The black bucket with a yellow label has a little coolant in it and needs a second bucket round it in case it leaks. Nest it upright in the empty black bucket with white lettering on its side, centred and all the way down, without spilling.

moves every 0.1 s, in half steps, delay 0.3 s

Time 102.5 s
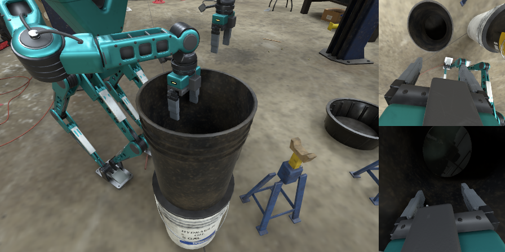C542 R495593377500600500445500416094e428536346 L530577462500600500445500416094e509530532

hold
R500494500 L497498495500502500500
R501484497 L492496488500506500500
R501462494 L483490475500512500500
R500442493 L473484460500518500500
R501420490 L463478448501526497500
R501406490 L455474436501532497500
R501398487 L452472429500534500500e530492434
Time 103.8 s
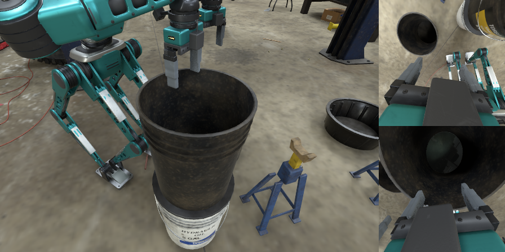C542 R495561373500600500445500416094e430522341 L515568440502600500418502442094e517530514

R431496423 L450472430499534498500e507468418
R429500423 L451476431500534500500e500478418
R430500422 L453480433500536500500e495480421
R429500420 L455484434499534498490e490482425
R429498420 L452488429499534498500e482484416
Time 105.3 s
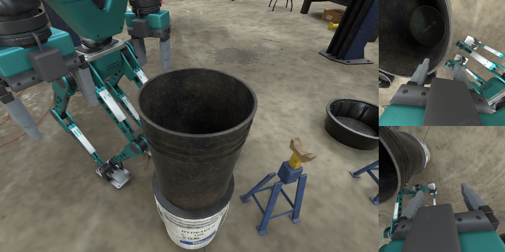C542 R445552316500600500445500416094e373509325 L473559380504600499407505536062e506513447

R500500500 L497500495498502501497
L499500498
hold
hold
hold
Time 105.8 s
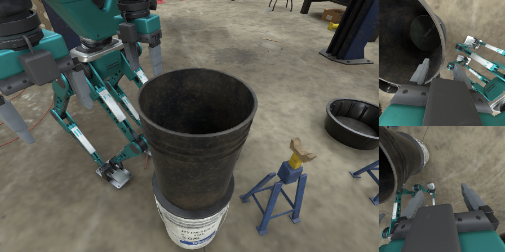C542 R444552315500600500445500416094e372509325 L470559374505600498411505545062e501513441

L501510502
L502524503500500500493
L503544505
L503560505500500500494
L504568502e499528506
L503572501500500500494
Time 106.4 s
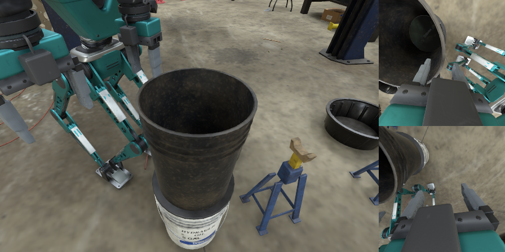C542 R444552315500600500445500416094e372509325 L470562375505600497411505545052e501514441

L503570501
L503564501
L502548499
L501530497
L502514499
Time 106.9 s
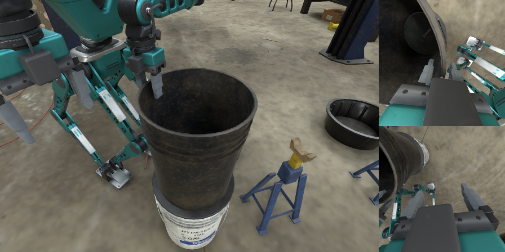C542 R444552315500600500445500416094e372509325 L471580375505600498411505545040e501523443

L500504500500500500497
L500500500500500500497
hold
L500500500500500500462
hold
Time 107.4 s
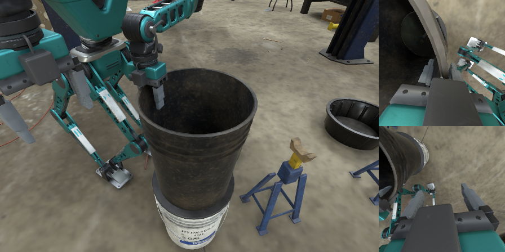C542 R444552315500600500445500416094e372509325 L471588375505600497411505545040e499527443

hold
hold
hold
hold
hold
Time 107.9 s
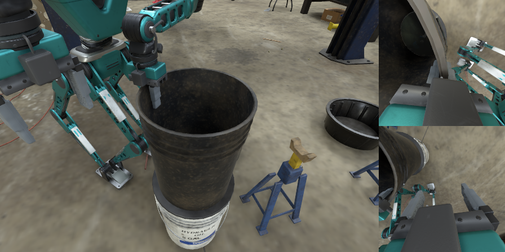C542 R444552315500600500445500416094e372509325 L471588375504600498411505545017e499527443

L502494499499498496500
L502488499498498494500
L503476498496498491500
L503462498494498487500
L505452497492500484500
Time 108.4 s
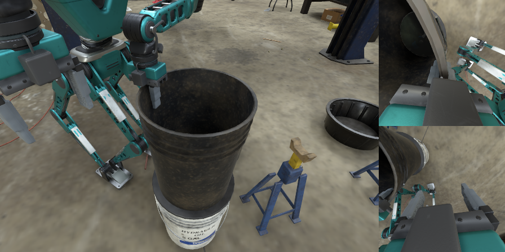C542 R444552315500600500445500416094e372509325 L471588375504600498411504545016e499527443

L504448495
L504448495
L505462497
L502478499
L502490499
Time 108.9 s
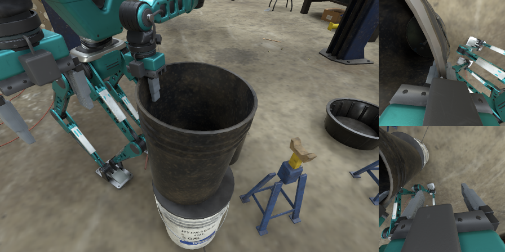C542 R444552314500600500445500416094e372509325 L471580375504600498411505545019e500523443

hold
L503492498492500484500
L503490498491500480500
L503490498494500480500
L502490499
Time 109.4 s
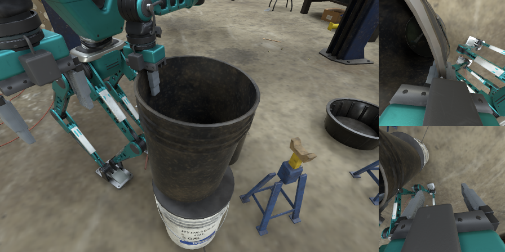C542 R444552314500600500445500416094e372509325 L471576375504600497411505545019e501522443

hold
L503490498491500490500
hold
Le499488496
L505492504498496487500
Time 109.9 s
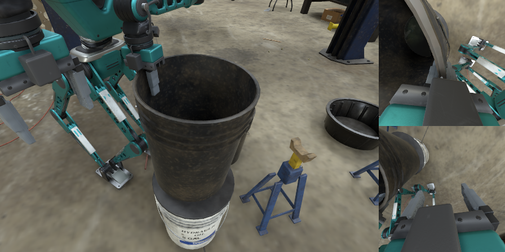C542 R444552314500600500445500416094e372509325 L471576375508600497411508545019e501521442

L506492508496492491500
L511494512492486488500e511494509
L514494517492480484500e512494511
L520494525495474482500e512498514
L521494532496470483500e514498517
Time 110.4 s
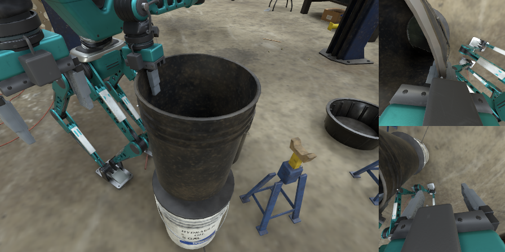C542 R444552314500600500445500416094e372509325 L472577376509599496410510542019e502521443

L523496535497468485500e518494519
L528496534497466485500e517500522
L532494536497464485500e518498524
L532492536498466487500e518494524
L535492537499466488500e518494524
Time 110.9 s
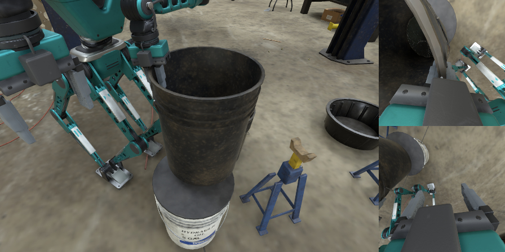C542 R444552315500600500445500416094e372509325 L476578383514599497402514517019e506523449

L539492536501466487500e517496525
L542492537503464486500e516494523
L543492539503464486500e517494529
L547490541504466488500e517492529
L551490540504466488500e516492530
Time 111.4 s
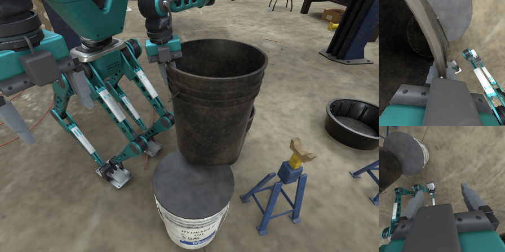C542 R444552315500600500445500416094e372509325 L485578393514599500403514482019e512525458

L554492541505464489500e516490530
L553492544505466489500e514490532
L556492547507466488500e512492533
L561490548508466487500e511490531
L563490551508464490500e511486531
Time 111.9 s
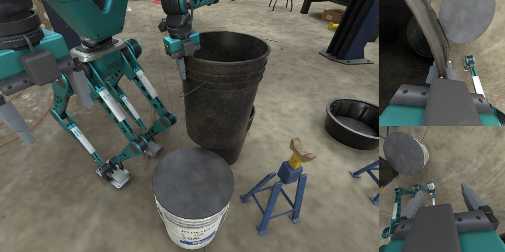C542 R444552315500600500445500416094e372509325 L498578404513599503415513448019e517525471

L565492553509464492500e510488532
L566492555509466492500e507490532
L567492556509466492500e506488530
L571490558509464492500e506484530
L570490561510464493500e504486524
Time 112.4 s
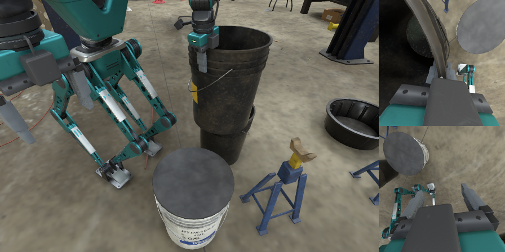C542 R444552315500600500445500416094e372509325 L514578417510599506438511422019e521525486

L566492562518468495500e503486519
L557492556518472495500e502488511
L548490547514476495500e501492509
L536490531510482493500e502490503
L521496520511490495500e503492493
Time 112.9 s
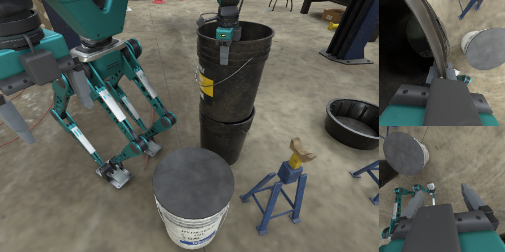C542 R444552315500600500445500416094e372509325 L533578432507599509467511406019e521523500

L509500513515496497500e504496481
L504504509520498501500e503498476
L502506506521498503500e502502477
L501504502
L498502501
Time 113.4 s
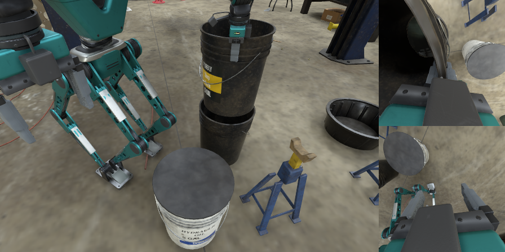C542 R444552315500600500445500416094e372509325 L541579440506599510481511402019e521522506

L499496503513502498500
L499492506520500501500
hold
hold
L503498501
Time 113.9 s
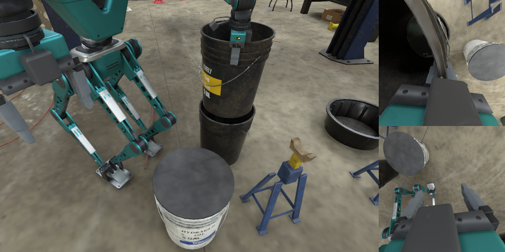C542 R444552315500600500445500416094e372509325 L542582440504599512481513403019e521524504

L506508501
L505518504514500500500
L504522502
L501530504e494508499
L501538504e494512499
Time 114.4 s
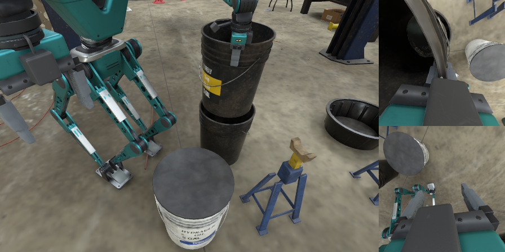C542 R444552315500600500445500416094e372509325 L542584440503599515482515403019e521524503

Re499494503 L501546504e491516494
L499554503e489518488
L497560502e489520483
L496566501e486524483
L496568501e484524477
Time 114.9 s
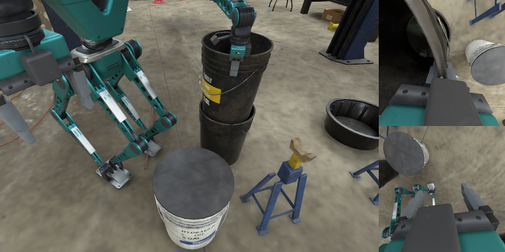C542 R444552315500600500445500416094e372509325 L543596440503599514481514403019e520529502

L494568502e484524472
L493562500e484522472
L494550499516500499500e485518474
L494530499e487508480
L496514501e489500483
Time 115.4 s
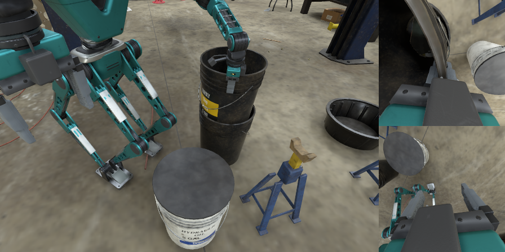C542 R444552315500600500445500416094e372509325 L542616440503599514482514403019e517538498

L497502502e493496486
Le497494492
L498490504514498500500e499490496
Le499490496
hold
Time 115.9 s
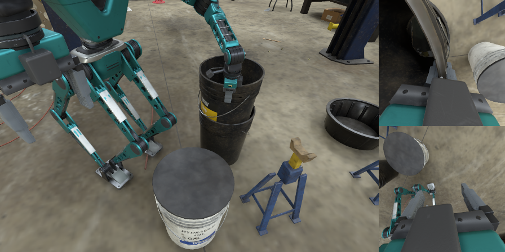C542 R444552315500600500445500416094e372509325 L541626439504599515481515403019e514542494

hold
L499492503
L499496503
L499500503512500499500
L499502503510500501500
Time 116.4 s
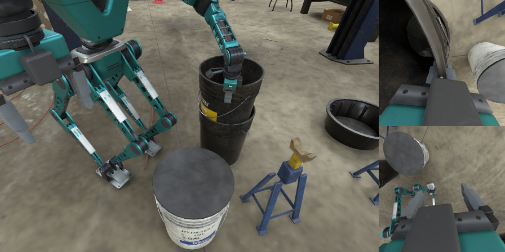C542 R444552315500600500445500416094e372509325 L541626439505599515481516403019e515542494

L499502503510498501500
L498502501
L498502501
L499502503
L499502503
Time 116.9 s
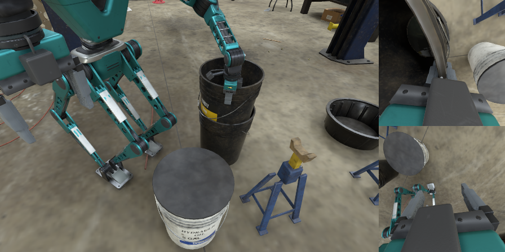C542 R444552315500600500445500416094e372509325 L542629439504599514481515403019e514543493

L499502503
L497502502
L498502504
L498502504
L499502503
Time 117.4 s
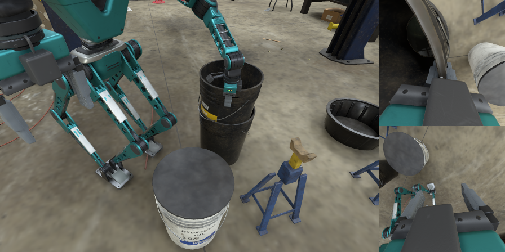C542 R444552315500600500445500416094e372509325 L542632439504599514481515403019e513545492

L498502501
L498502501
L497502502
L498502504512498499500
L499502503
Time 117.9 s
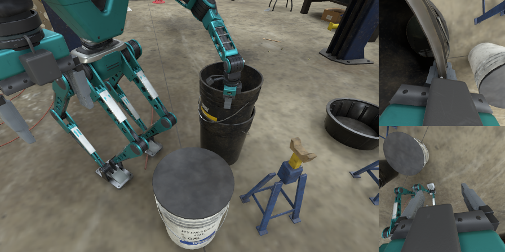C542 R444552315500600500445500416094e372509325 L542635439504599514481515403019e512546491

L498502501
L498502501
L498502504
L498502504
L498502504
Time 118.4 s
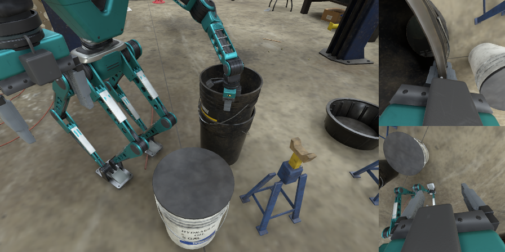C542 R444552315500600500445500416094e372509325 L542638439504599514481514403019e511548489

L498502501
L498502501
L498502501
L499502503
L498502501
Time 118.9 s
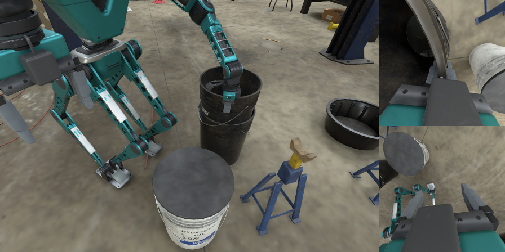C542 R444552315500600500445500416094e372509325 L542641439504599514481515403019e510549488

L497502502
L497502502
L499502503
L499494503513500498500
L498494504
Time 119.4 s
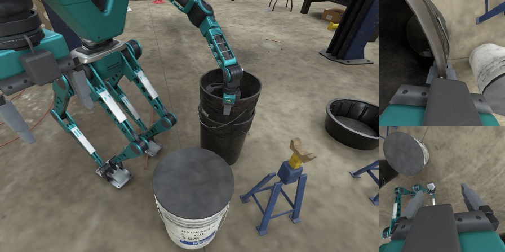C542 R444552315500600500445500416094e372509325 L542644439504599514481515403019e509551485

hold
hold
hold
hold
L500492500
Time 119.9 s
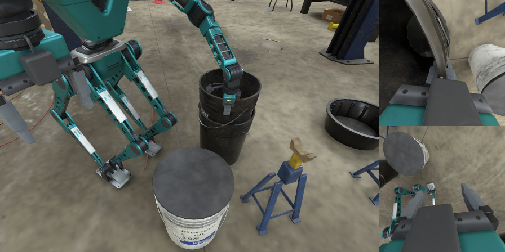C542 R444552315500600500445500416094e372509325 L542644439504599514482514403019e509550486

hold
hold
hold
L500492500513500498500
hold
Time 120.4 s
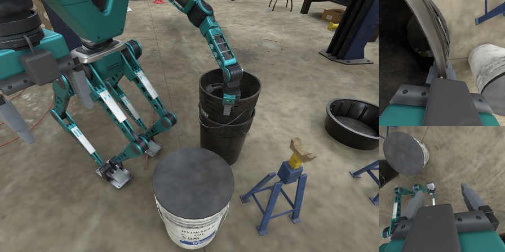C542 R444552315500600500445500416094e372509325 L542644439504599514482515403019e509550485

hold
hold
hold
L499498503500500500525
hold
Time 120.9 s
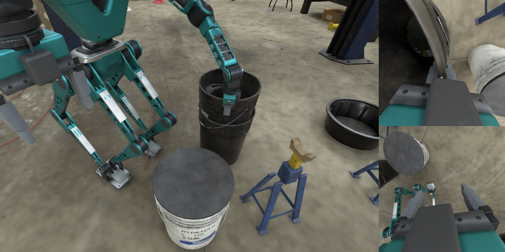C542 R444552315500600500445500416094e372509325 L542644438504599514482515403019e509550484

hold
hold
hold
L498502501
L498496501500502500500
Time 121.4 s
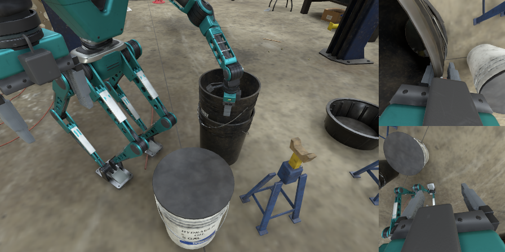C542 R444552315500600500445500416094e372509325 L543643438504599512482513402037e509550486

L497488507498502501500
L500470507
L498446501500500500503
L498424497500500500505
L499408496
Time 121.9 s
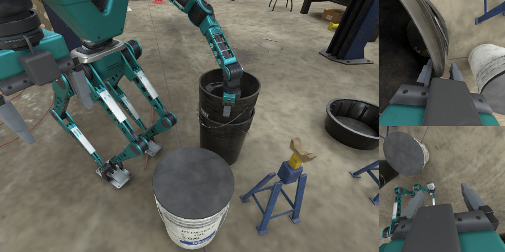C542 R444552315500600500445500416094e372509325 L542642439504599513481514403044e509550487

L486406490498500501506
L463416481495500503500e517466529
L439434474492500506508e511476524
L419452465489500505500e504490517
L415464463488500503505
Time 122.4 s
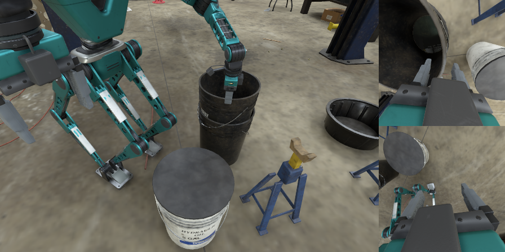C542 R444552315500600500445500416094e372509325 L541621438504599512481513403055e515542496

L427474470489500505500
L444480478492500506500
L463486484495500503500
L479492490
L492498496498500501500
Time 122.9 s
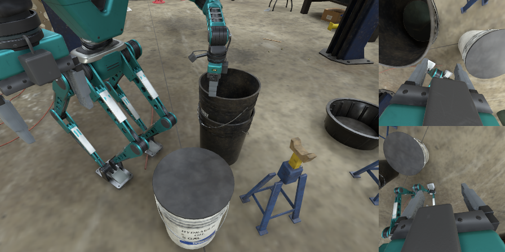C542 R444552315500600500445500416094e372509325 L521608430501600502481502402068e516539501

L499500498498500501503
hold
hold
hold
hold
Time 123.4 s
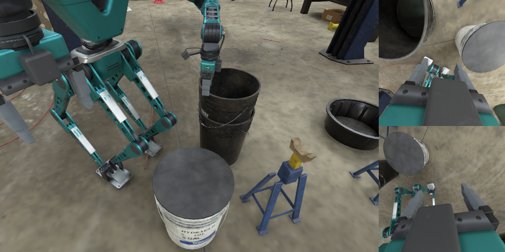C542 R444552315500600500445500416094e372509325 L516606427499600499481499402068e516540500

hold
hold
hold
hold
hold
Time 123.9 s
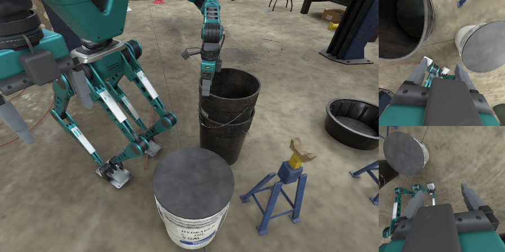C542 R444552315500600500445500416094e372509325 L516606427499600499481499402071e516540500

hold
hold
hold
hold
hold
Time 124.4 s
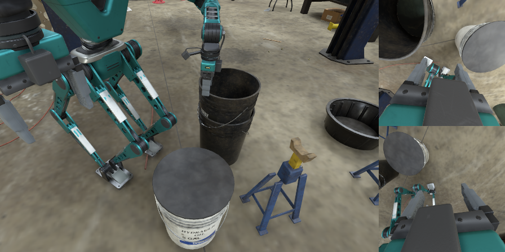C542 R444552315500600500445500416094e372509325 L516606427499600499481499402071e516540500

hold
hold
hold
hold
hold
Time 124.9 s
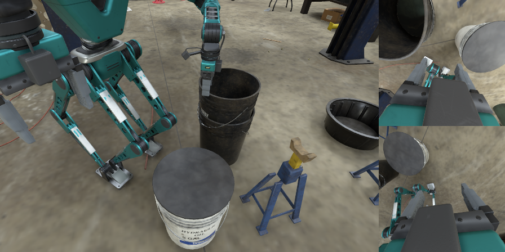C542 R444552315500600500445500416094e372509325 L516606427499600499481499402071e516540500

done
